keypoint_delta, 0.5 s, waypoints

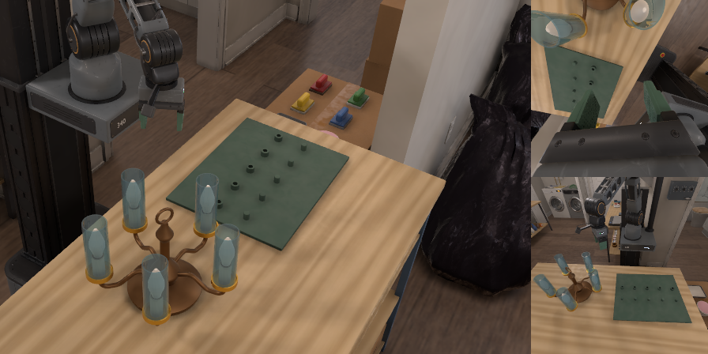R -154 932 1281, 0 100 -1, -100 0 -2, 70. Base. Camera 1259, 6 64 76, 100 -9 0

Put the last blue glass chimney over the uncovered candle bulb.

R503510504500501502500501500 B500500500
